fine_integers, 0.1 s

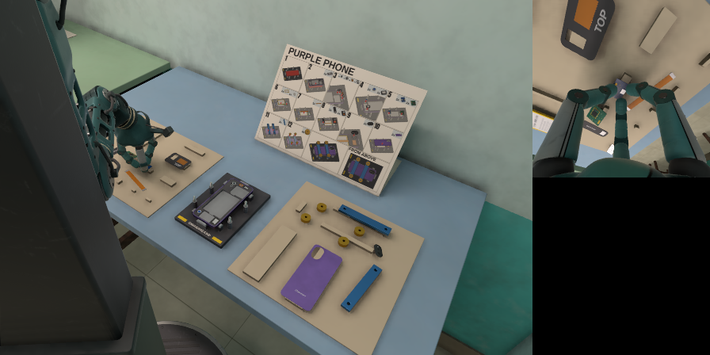R 425 0 23, 3 -2 -100, -78 62 -4, 16, tips 0 -16 153, 15 9 153, -14 8 153. Base. Camera -377 -244 719, 73 -10 -68, -8 -100 6
42546,-48,2320,-13552,28144,-483,1611,0,-1576,15264,1483,856,15266,-1402,809,15281,0,0,0

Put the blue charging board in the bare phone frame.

42548,-50,2315,-13554,28148,-485,145,0,-1197,15083,1037,588,15060,-937,530,15079,-16,1,0
